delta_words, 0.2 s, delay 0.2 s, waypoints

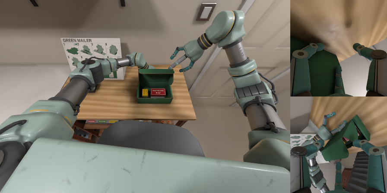R 164 349 435, -50 85 17, 20 30 -93, 84, tips 0 -50 147, 43 25 147, -43 25 147. L 93 561 521, 60 80 2, 4 -5 100, 85, tips 0 50 147, 43 -25 146, -44 -25 147. Base. Head 6 56. Camera 1458, 0 84 55, 100 0 0

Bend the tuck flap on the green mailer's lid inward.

R left 6 down 22 away 19 tipnear 15 open 1t500499499i500500500m500500500 L left 1 up 1 near 1 tipaway 0 close 1t500500500i500501500m500500500 B499501500
